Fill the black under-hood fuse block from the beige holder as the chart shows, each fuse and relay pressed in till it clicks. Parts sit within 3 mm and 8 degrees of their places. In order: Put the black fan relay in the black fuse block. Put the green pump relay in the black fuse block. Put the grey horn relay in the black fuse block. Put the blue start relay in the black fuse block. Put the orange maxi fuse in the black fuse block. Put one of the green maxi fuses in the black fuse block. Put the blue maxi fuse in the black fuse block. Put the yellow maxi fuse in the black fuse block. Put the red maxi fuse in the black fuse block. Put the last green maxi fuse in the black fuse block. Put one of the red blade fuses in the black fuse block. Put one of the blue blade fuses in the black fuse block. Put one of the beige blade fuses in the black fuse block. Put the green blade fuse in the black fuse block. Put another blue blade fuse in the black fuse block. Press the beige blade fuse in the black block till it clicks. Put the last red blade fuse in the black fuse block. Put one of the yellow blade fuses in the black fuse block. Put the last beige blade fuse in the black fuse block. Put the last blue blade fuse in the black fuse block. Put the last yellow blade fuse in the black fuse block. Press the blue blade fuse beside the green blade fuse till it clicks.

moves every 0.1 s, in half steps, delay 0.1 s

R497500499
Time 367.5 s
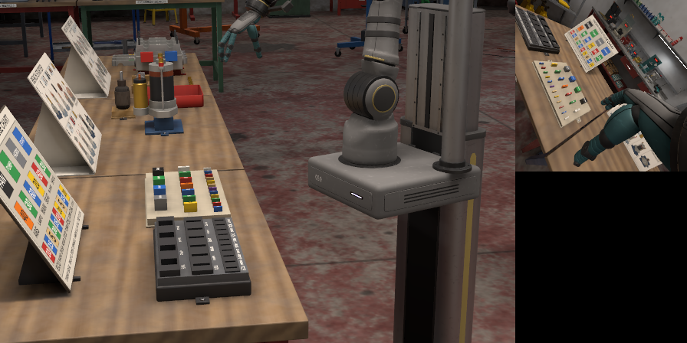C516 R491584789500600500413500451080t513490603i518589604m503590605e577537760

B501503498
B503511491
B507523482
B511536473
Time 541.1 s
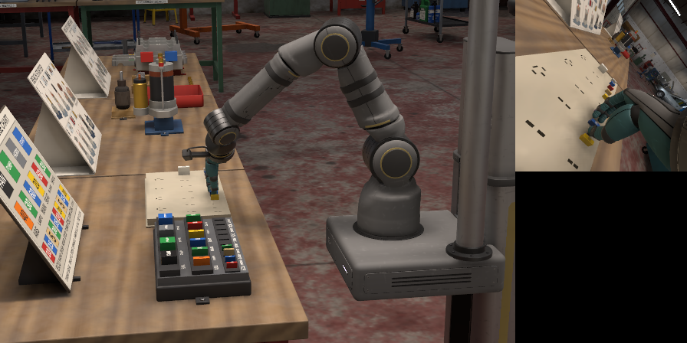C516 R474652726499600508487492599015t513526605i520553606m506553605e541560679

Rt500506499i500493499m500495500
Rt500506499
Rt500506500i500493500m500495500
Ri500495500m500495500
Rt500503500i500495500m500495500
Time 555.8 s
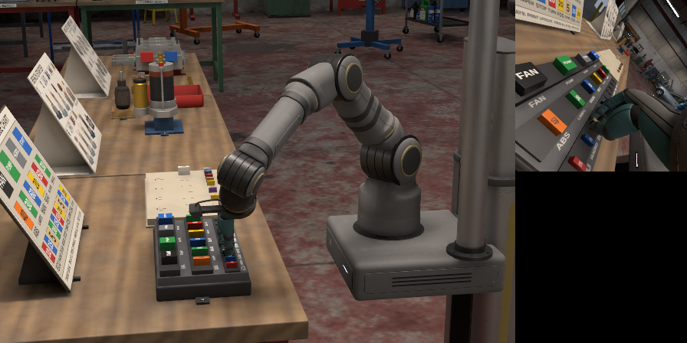C516 R486646617499600507486493599000t513533604i520546605m505545605e537572646

R501508502
hold
hold
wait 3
R499502503
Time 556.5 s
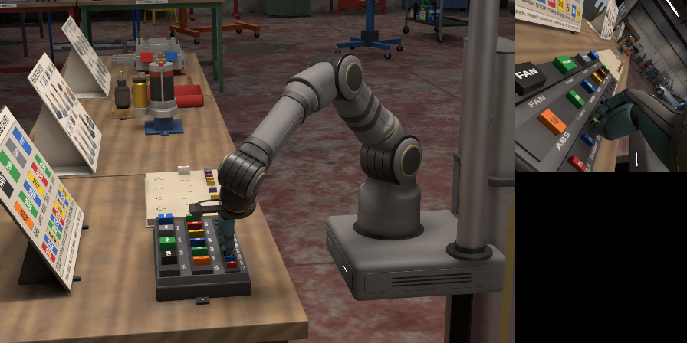C516 R486646617499600507486493599000t513533604i520546605m505546605e537572646

R499498503
R499496503
hold
hold
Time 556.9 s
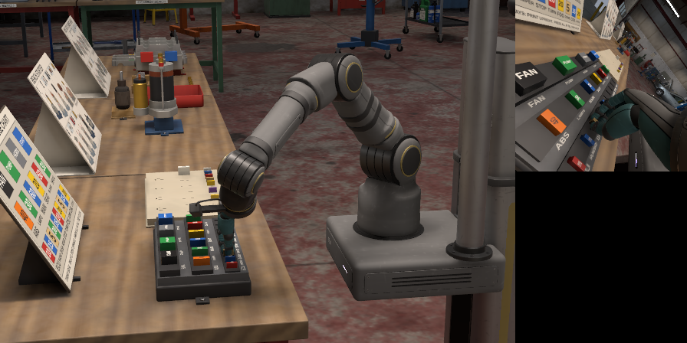C516 R486646617499600507486493599000t513533604i520546605m505546605e537572646

hold
Rt501507498i499496499m500496498
Rt500501500i500499500m500499500
R500498500t500499500i500501500m500501500
Rt500499500i500502500m500502500
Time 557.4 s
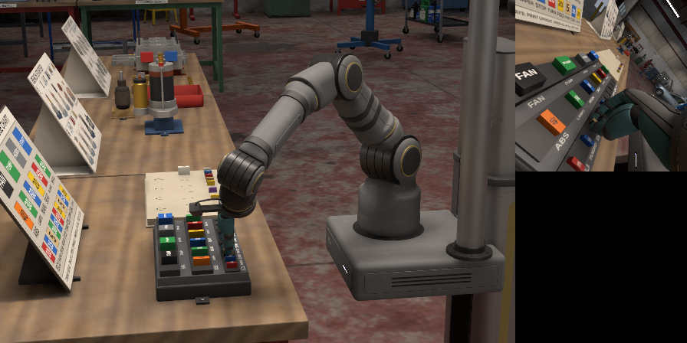C516 R486645617499600507486493599001t513532604i520546605m505546605e537572646

Rt500498500i500503500m500502500
Rt500498500i500503500m500503500
Rt500497500i500503500m500503500
Ri500503500m500504500
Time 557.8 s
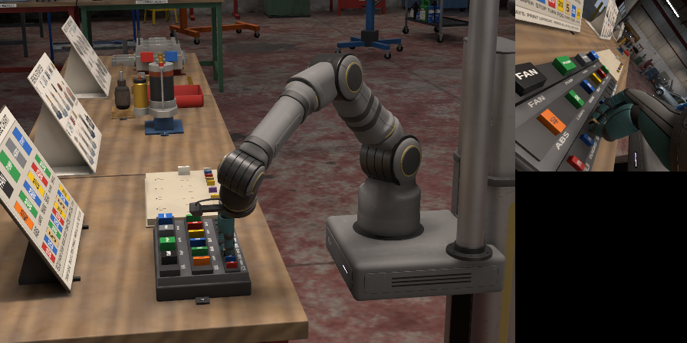C516 R486645617499600507486493599006t513530604i520549605m505548605e537572646

Rt500498500
Rt500498500i500502500
hold
hold
R499498503
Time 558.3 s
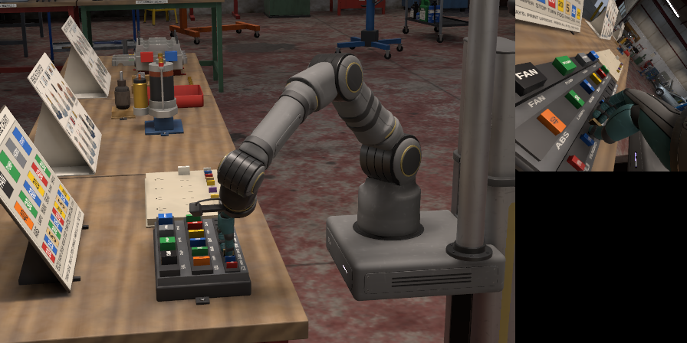C516 R486645617499600507486493599013t513526604i520552605m505552605e537572646

R499494503
R499488503
R499482503
R501482502
R501484502
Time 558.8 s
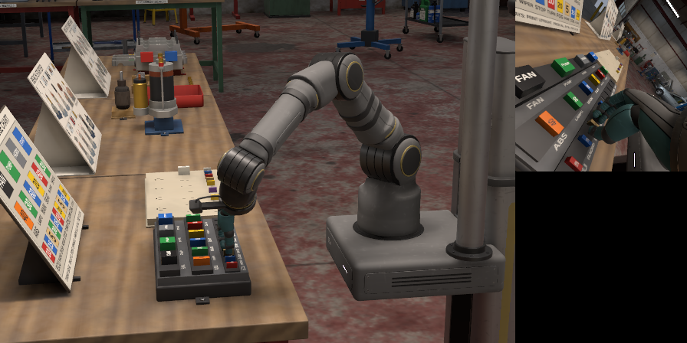C516 R486644617499600507486493599013t513526604i520553605m505552605e537571647

hold
R498494501
hold
hold
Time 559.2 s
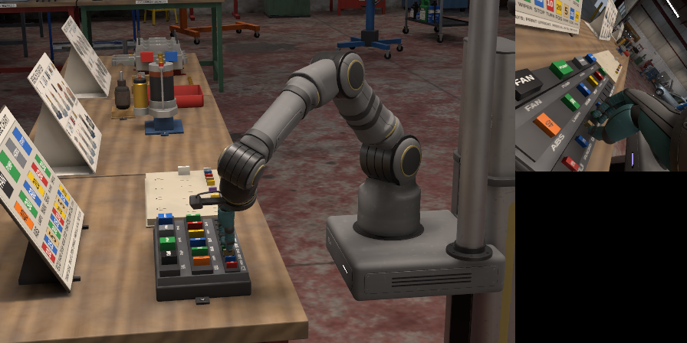C516 R486642617499600507486493599013t513526604i520553605m505552605e538571647

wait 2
R499506503
R499510503
R499514503
R499512503
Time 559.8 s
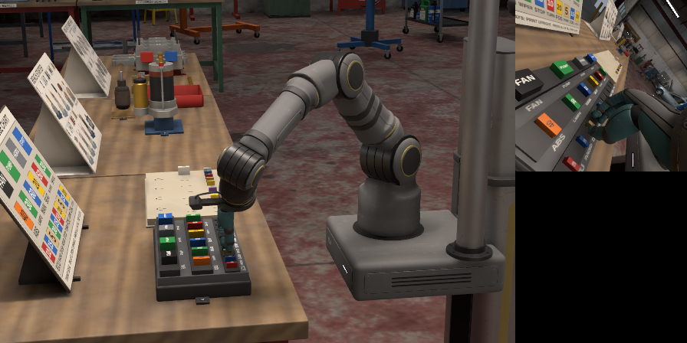C516 R486643617499600507486493599013t513526604i520553605m505552605e537571647

hold
hold
hold
hold
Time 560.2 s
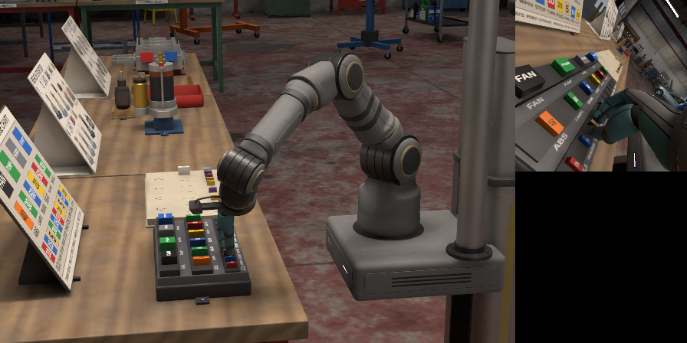C516 R486644617499600507486493599013t513526604i520553605m505552605e537571647

Rt500504500i500496500m500495500
hold
Rt500504500i500495500m500495500
Rt500504500i500495500m500495500
Ri500495500m500495500
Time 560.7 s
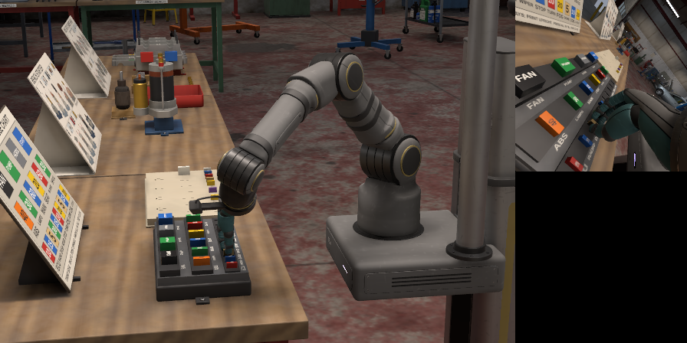C516 R486644617499600507486493599005t513530604i520548605m505547605e537571647

Ri500495500m500497500
Rt500503499i499499499m500498499
Rt501511496i498497498m500496497
Rt502517493i498494497m500493496
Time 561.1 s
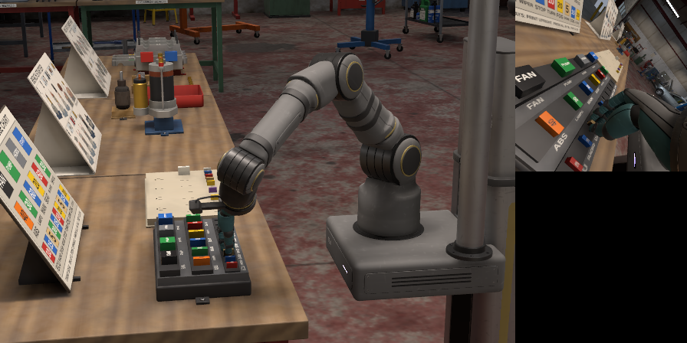C516 R486644617499600507486493599002t513530605i520545605m505545606e537571647

Rt502517493i498493497m499492495
Ri498492497
Rm499491496
hold
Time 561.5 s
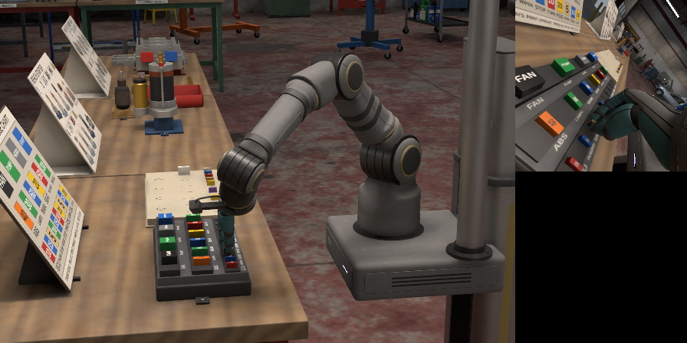C516 R486644617499600507486493599000t513533604i519545605m504545605e537571647

hold
R501500502494502505500
R501500502489504510500
R502500504489504510500
hold
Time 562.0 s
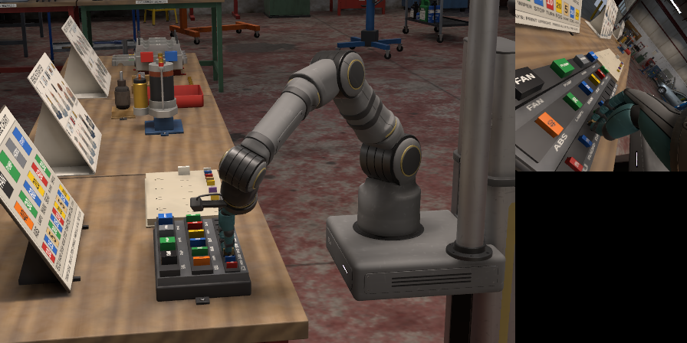C516 R486644617496600504488495599000t513533604i519545605m505545606e538570647

R501504502
R498506501
hold
hold
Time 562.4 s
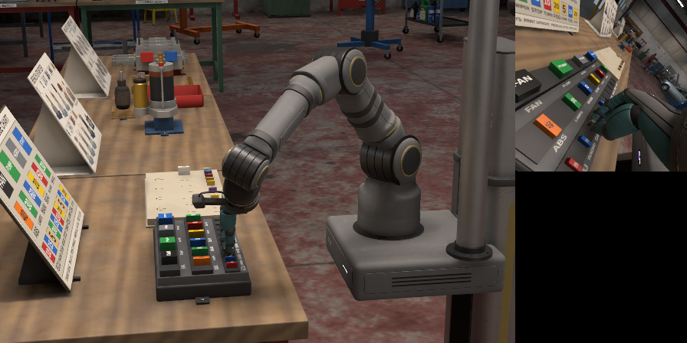C516 R486644617494600502488497599000t513533604i519545605m505545606e539569648

hold
R497504499
hold
hold
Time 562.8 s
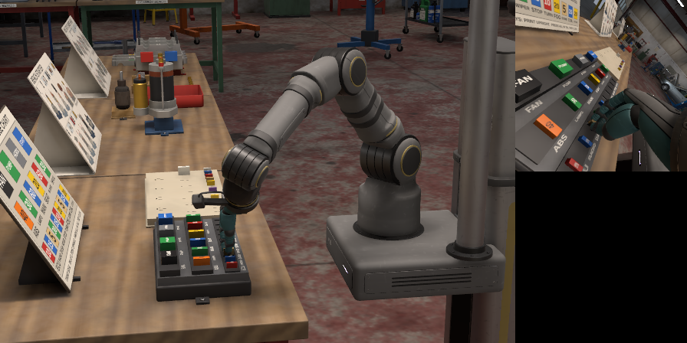C516 R486644617494600502488497599000t513533604i519545605m505545606e539569648

R497504499
R497506499
hold
hold
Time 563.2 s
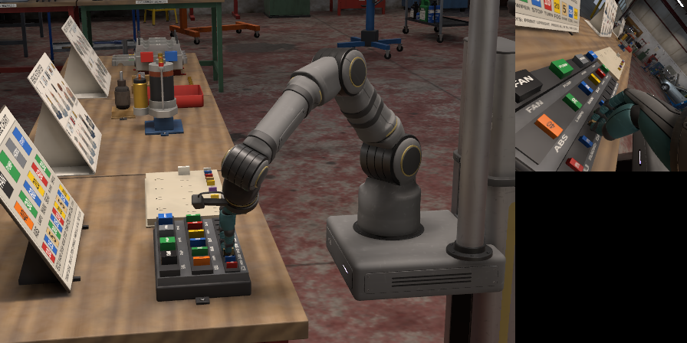C516 R486644617494600502488497599000t512533604i519545605m505545606e538569648

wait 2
R500502500
R500498500
R500494500
R500492500
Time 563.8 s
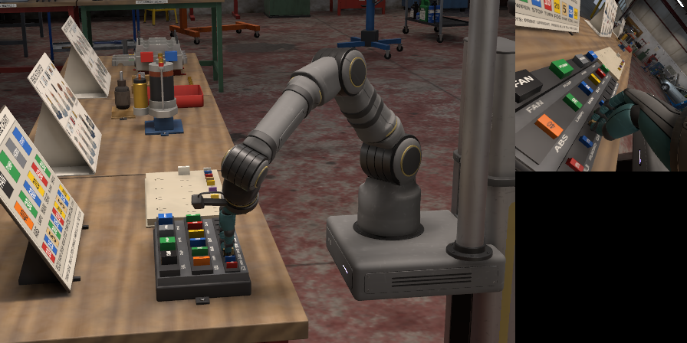C516 R486644617494600502488497599000t512533604i519545605m505545606e538569648

R500492500
R500492500
hold
R499496503t501515494i499492497m499491495
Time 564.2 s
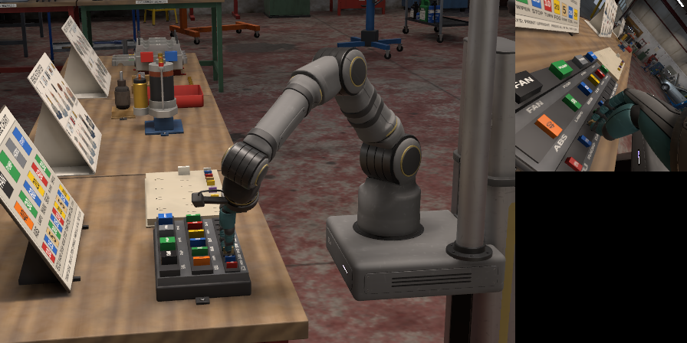C516 R486643617494600502488497599000t513533604i519546605m505545606e539569648

hold
hold
hold
hold
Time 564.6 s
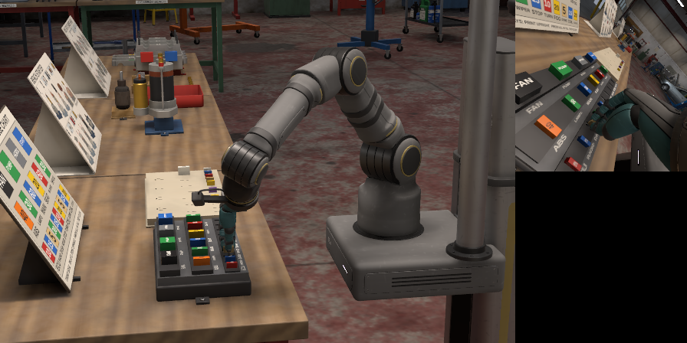C516 R486643617494600502488497599000t513533604i520546605m504545605e539569648

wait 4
R499500503503494505500
R499500503503488510500
R499502503
R499502503501492506500
R499504503
